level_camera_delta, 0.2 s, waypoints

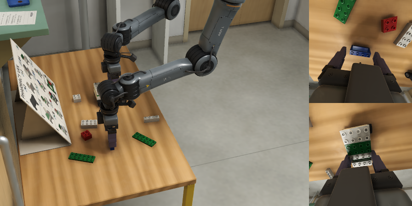R -144 1108 1530, 0 100 -1, -31 1 95, 62. L -133 1137 1238, 0 100 0, -23 0 97, 84. Base. Camera 1183, 2 62 79, 100 -3 0

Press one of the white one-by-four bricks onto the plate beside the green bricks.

R501501500501500500487 L501509500 B500500500
